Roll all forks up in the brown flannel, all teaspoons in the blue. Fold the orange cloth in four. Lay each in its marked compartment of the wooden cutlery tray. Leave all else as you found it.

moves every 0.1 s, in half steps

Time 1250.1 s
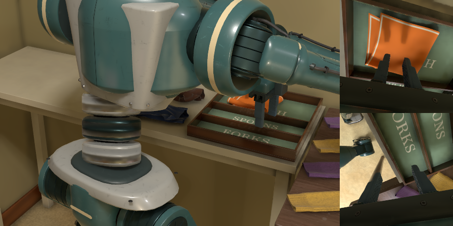C528 R563654539504600504561495579060e608605478 L565666607505600499590495456026e490591603

L478512511500500504500
L486512507500500504497
L490514503
L493516501498500504500
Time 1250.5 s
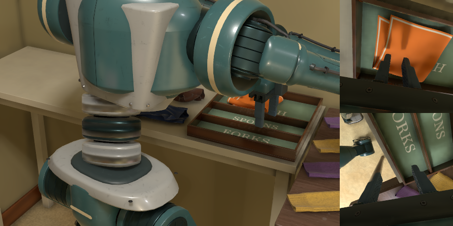C528 R563654539504600504561495579060e608605478 L561668609502600499590497456023e489591604

L491516501500500504500
L493516497
L493514495501500503500
L495510496
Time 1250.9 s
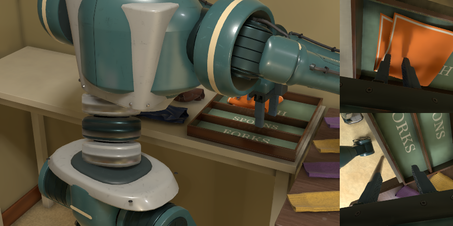C528 R562654539504600504561495579060e608605478 L560672609500600499590500456023e489593603

L495506496499500502500
L496504494
L495502491
L494502489
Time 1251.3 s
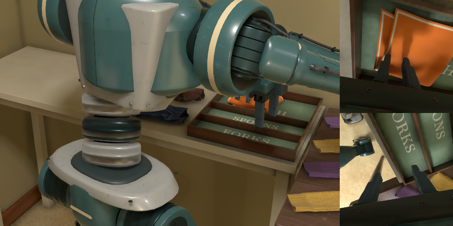C528 R562654539504600504561495579060e608605478 L559673607499600498590500456023e488593603

L494500489497500501500
L494500489
L494500489
L494502489
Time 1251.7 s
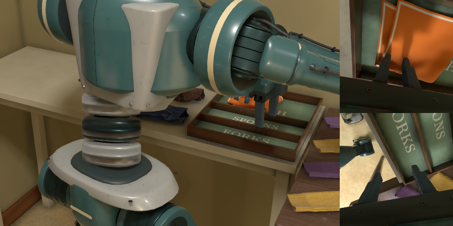C528 R562654539504600504561495579060e608605478 L557673605498600497590500456023e487593604

L496502490
L496502490
L496502490
L495504491
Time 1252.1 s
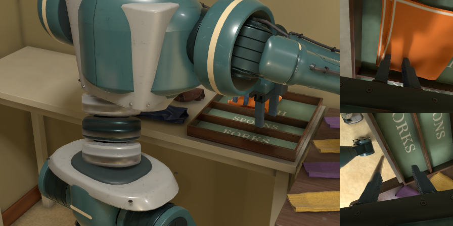C528 R562654539504600504561495579060e608605478 L556674602498600497590500456023e486593605

L495506491
L497506492503500499500
L496506494
L497504497
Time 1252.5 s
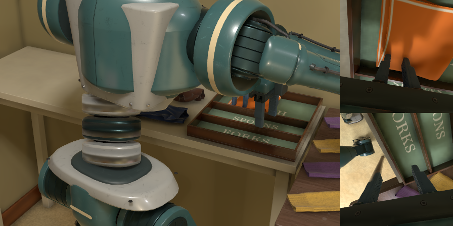C528 R562654539504600504561495579060e608605478 L556675601499600498590500456023e486593605

hold
L499502497
hold
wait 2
L501498498
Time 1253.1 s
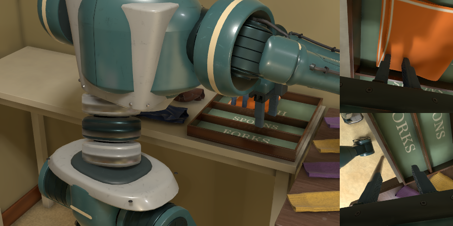C528 R562654539504600504561495579060e608605478 L555675600499600499590500456023e486593605

L501494498
L502488501e502486501
L503484503
L504482502
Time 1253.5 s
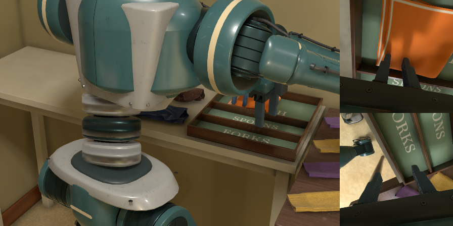C528 R562654539504600504561495579060e608605478 L556673600499600498590500456023e486591605

L504482502
L507480503
L514480502501500498500
L524480504502500496500
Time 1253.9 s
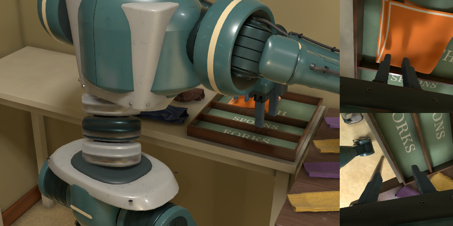C528 R562654539504600504561495579060e608605478 L557668601500600499590500456023e486589605

L530480506502500496500
L533480505502500496500
L534480505503500497500
L534482507503500497500
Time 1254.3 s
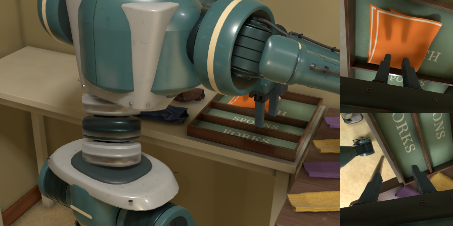C528 R562654539504600504561495579060e608605478 L563665602502600500590498456023e491588602

L530486506502500496500
L523490503502500496500
L514492502
L508496501
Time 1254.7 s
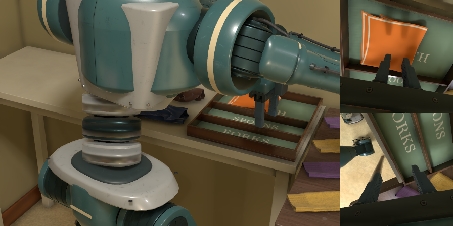C528 R562654539504600504561495579060e608605478 L569661603504600501590497456023e494588600

hold
hold
hold
L500500500501502498506
L500500500501506498511
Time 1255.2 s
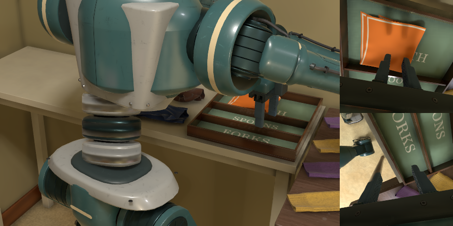C528 R562654539504600504561495579060e608605478 L570661603504600501590497456023e494588600

L502500501500510500500
L504500500499516502504
L505500498500520500500
L505500498500522500505
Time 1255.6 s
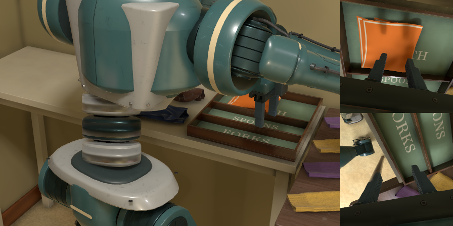C528 R563654539504600504561495579060e608605478 L571661603505600501584497446038e495588599

L505502498500526500500
L507502499500530500505
L507502499502532501500e510496491
L508500497502534501505
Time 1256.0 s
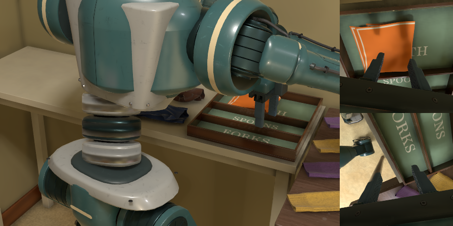C528 R562654539504600504561495579060e608605478 L572662602504600500570497428048e496589598

L509500499500536500500
L508502497499536502505
L507502499500536500500
L509500499500536500505
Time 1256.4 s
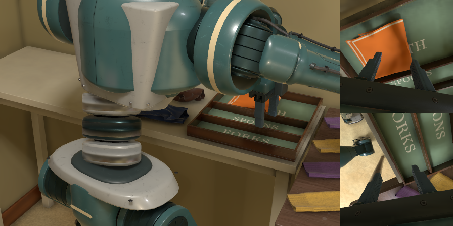C528 R563654539504600504561495579060e608605478 L574662602504600500547498412058e498590596

L509500499500536500500
L508502497500536500505
L505502498500532500500
L504502500500530500503
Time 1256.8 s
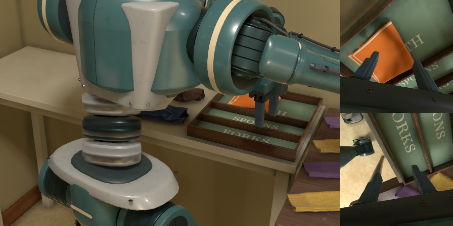C528 R562654539504600504561495579060e608605478 L575662602503600499522498403068e500591593

L507502499500528500500
L507502499500526500500
L504502500501528498500
L504502500501528498503
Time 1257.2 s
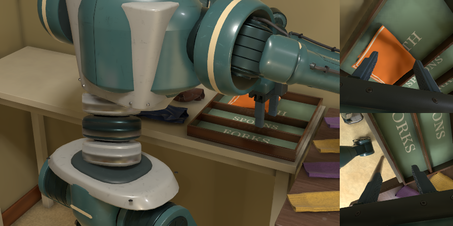C528 R563654539504600504561495579060e608605478 L576663601503600498501498400071e502592592

L505504498501528498500
L505506498501530498500e507498494
L504506500501530498500
L504504500501528498503
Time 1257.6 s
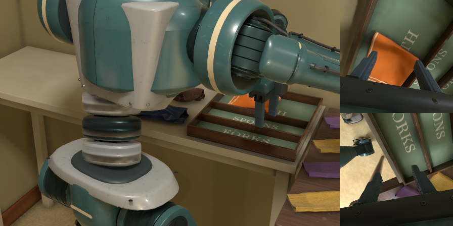C528 R563654539504600504561495579060e608605478 L577664601504600498478499402074e503592590

L503506499500526500500
L503506499500526500500
L503508497501522498500
L503508497501518498500
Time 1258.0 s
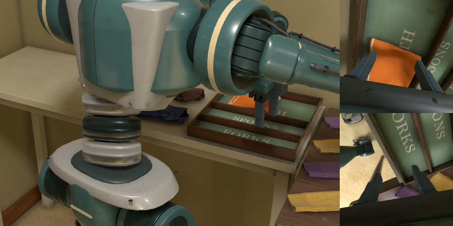C528 R563654539504600504561495579060e608605478 L578665601504600498460499408077e504594589

L502506501501514498500
L502506501501510498503
L502508501
L503510499
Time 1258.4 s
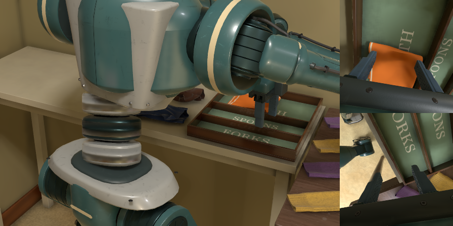C528 R562654539504600504561495579060e608605478 L579667601505600498453500412077e504595588

L503512499
L500512500
L500514500
L500516500
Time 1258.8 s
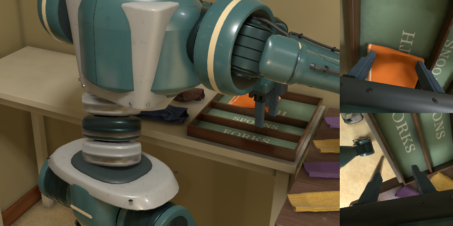C528 R562654539504600504561495579060e608605478 L579669601505600498453500412080e504596587

L501516498
L501514498
L503514499
L502514501
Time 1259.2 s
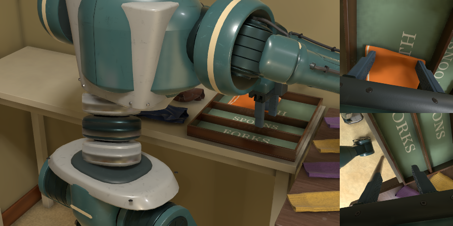C528 R562654539504600504561495579060e608605478 L579673600505600498453500412080e506599585

L500512500
L500510500
L500510500
L499510502
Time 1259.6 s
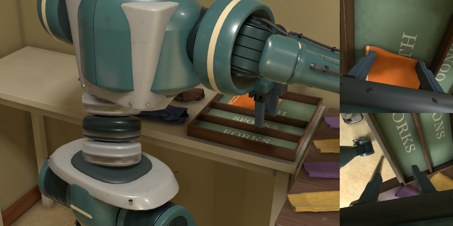C528 R562654539504600504561495579060e608605478 L579674600505600497453500412080e506600583

hold
hold
L499498502
R501500503 L497494501
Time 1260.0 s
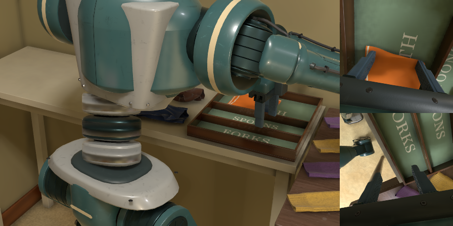C528 R562654539504600504561495579060e608605478 L579675600505600498453500412080e506600583

L497486501
R501500503 L497476501
R501500503 L496472500
R503500503500500500503 L494472504
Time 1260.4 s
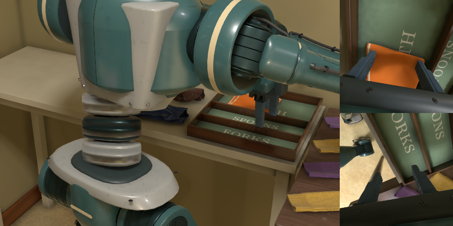C528 R563654539504600504561495579060e608605478 L579671601505600498453500412080e504597587

R502500505 L493472501e492476520
R502500505 L492474503
R504500506 L488478504
R504500506 L482480508499502502500
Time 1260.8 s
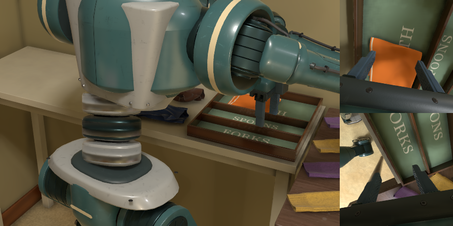C528 R563654540504600504561495579063e608605479 L576665601505600498453501412080e501593592

R503500510 L472480510501502503500
R504500512500500500503 L463478515
R506500518499498502500 L455480520501502503500
R505500524 L450482521
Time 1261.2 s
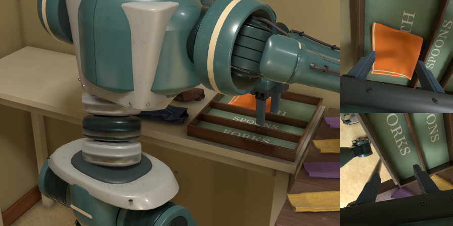C528 R564654543503600503561496579066e607605481 L569660605504600499452501412080e493589600

R506500528497498501500 L448484522499502502500
R507500531497498501500 L445486523501502503500e453478535
R505502535499496502500 L445490523501502503500
R505502536499496502504 L445494523499502502500
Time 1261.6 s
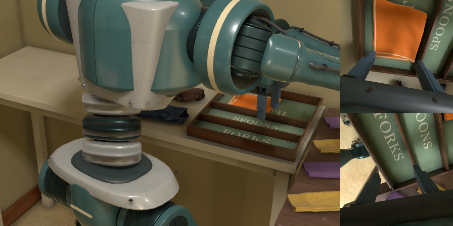C528 R566654550502600502559497580066e606605486 L557657609502600500450501413080e482585608

R504502538497496501500 L443498524499502502500
R506502539497498501505 L439500527499502502500
R506502539499498502500 L432502528
R503502540500496500506 L427504531499502502500e434488523
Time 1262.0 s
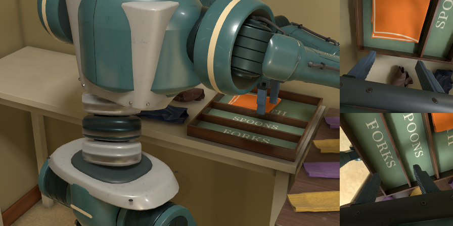C528 R566654557500600500558500582066e604606493 L545657614502600499449500414080e469584614

R501502539 L423506535
R501502539500498500500 L420508536501502503500
R498504542 L418508538
R493504545500498500503 L418508538
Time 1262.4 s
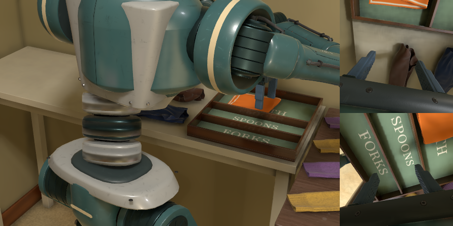C528 R566655567500600500556500583072e601606501 L526658623501600500448500415080e453582618

R486506550 L418508536
R480508554503498499500 L424508534500502500500e435494501
R476510559 L429508531
R472512562503498499500 L437506528
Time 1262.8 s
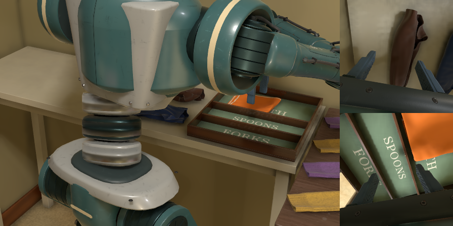C528 R562657579500600500555500584075e595606512 L509660631501600500447501415080e437582618

R470512563 L444506525499502502500
R471510561503498499503 L455506520
R470510557 L470504516
R472510553503500499504 L481502509
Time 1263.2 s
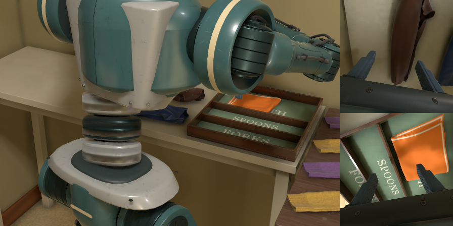C528 R555659593501600501554499584078e585606523 L498661635500600500446500416080e429582617

R474510548 L491500505
R480508539503498499500 L497500501
R485506526503498499500
R489502517
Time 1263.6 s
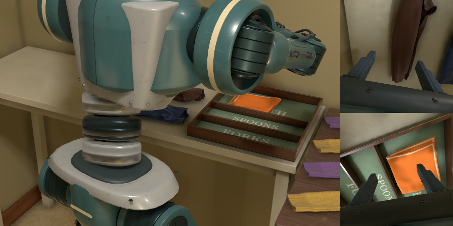C528 R551661601501600502553497585079e578606530 L497661636500600500446500416080e428582617

R494502508
hold
hold
hold
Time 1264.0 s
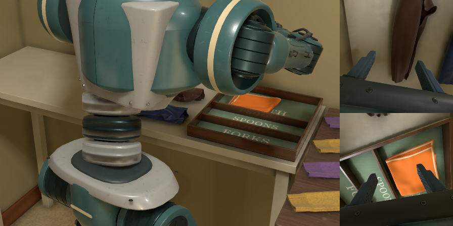C528 R550661602501600503553497585079e576606531 L497661636500600500447500416080e428582617

B499503504
B496509514
B493516526
B491520532
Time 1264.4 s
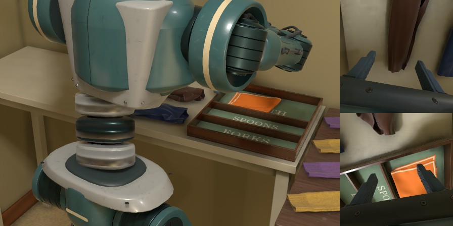C528 R539661607501600503548497587079e571606535 L485661638500600500451500413080e420582615

B492519529
B495513518
hold
hold
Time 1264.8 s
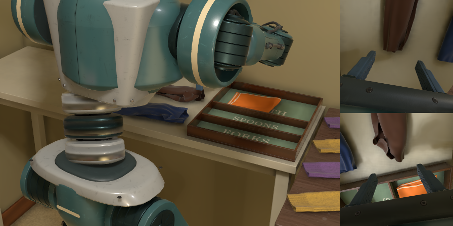C528 R529661611501600503544497590079e562606542 L473661639500600500455500411080e406582613

hold
hold
hold
hold
hold
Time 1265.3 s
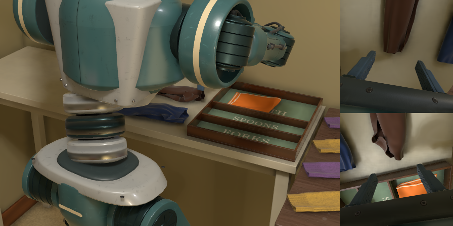C528 R530661611501600503545497589079e563606542 L474661639500600500455500411080e407582613

R498504504498500499497 L499506502500500500497
R498510506496500498493 L499512502501500503500
R494518508497500497500 L498518504502500505500
R493524512495500496496 L498524506502498505496
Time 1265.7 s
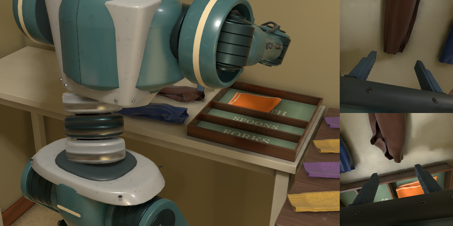C528 R529663612502600501545498590072e560606543 L474663639499600501455500411077e408583614

R492526514493500495500 L500528506502498505500
R493526512495498496500 L500530506504500506500
R494524508498498495500 L500528504
R498522506498500495497 L499524502503500503500
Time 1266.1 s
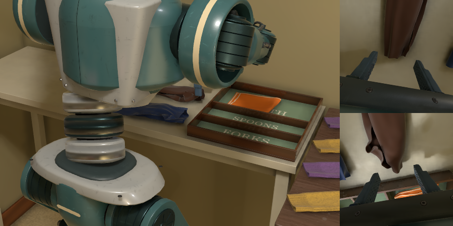C528 R527669615506600497544500590068e552607547 L473670641494600503456500410073e412586614

R496524505 L499522502
R498526504499500497500 L502524501501500503500
R499524502499500497500 L502522501500500504500
R499520502499500497500 L502518501
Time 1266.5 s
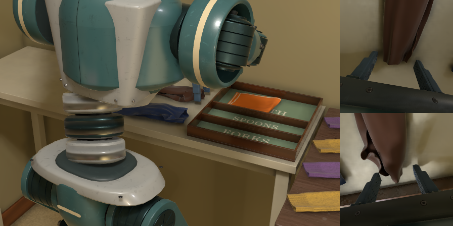C528 R527675615508600496544500590065e548608548 L474675641492600504456500410073e414588615

R499516502499500497500 L500514500502500501500
R499510502499500497497 L500510500502500501500
R500506500 L500506500
hold
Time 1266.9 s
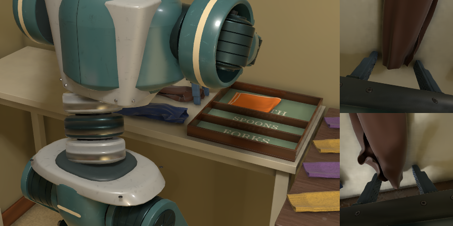C528 R527677616510599495544500590062e545609548 L474677641491599504456500410073e415589615

R500500500
hold
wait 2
R500500500500500500497 L500500500500500500497
hold
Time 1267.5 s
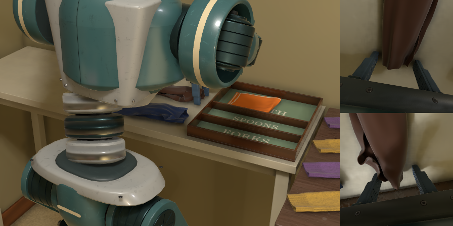C528 R527677616510599495544500590058e545609548 L474677641491599505456500410070e415589615

L500500500500500500497
R500500500500500500497
L500500500500500500497
R500500500500500500497
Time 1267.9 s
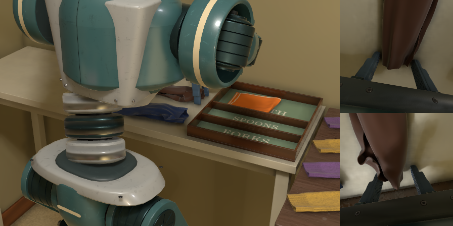C528 R527677616510599495544500590052e545609548 L474677641491599505456500410064e415589615

L500500500500500500497
R500500500500500500497
L500500500500500500497
R500500500500500500497
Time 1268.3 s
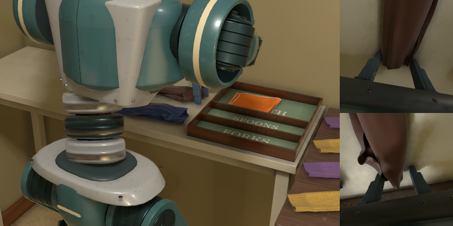C528 R527677616510599495544500590046e545609548 L474677641491599505456500410058e415589615

L500500500500500500497
R500500500500500500497
L502500501500500500497
R500500500500500500497
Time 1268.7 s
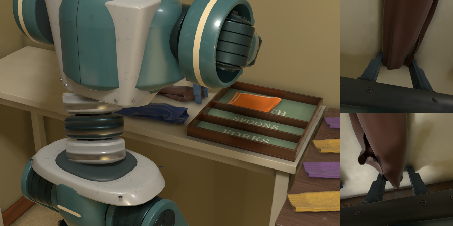C528 R527677616510599495544500590040e545609548 L474677641491599505456500410052e415589615

L500500500500500500497
R500500500500500500497
L500500500500500500497
R500500500500500500497 L500500500
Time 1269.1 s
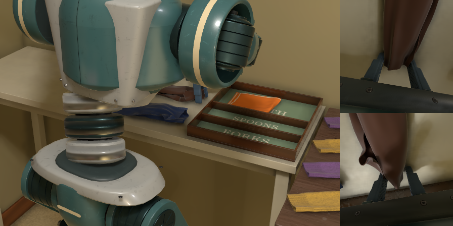C528 R527677616510599495544500590035e545609548 L474677641491599505456500410046e415589615

L500500500500500500497
R500500500500500500497
L500500500500500500497
R500500500500500500497
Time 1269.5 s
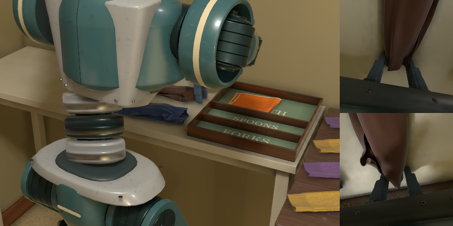C528 R527677616510599495544500590032e545609548 L474677641491599505456500410040e415589615

L500500500500500500497
R500500500500500500497
L500500500500500500497
R500500500500500500497
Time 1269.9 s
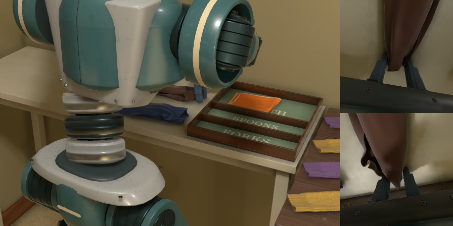C528 R527677616510599495544500590023e545609548 L474677641491599504456500410034e415589615

L500500500500500500497
R500500500500500500497
L500500500500500500497
hold
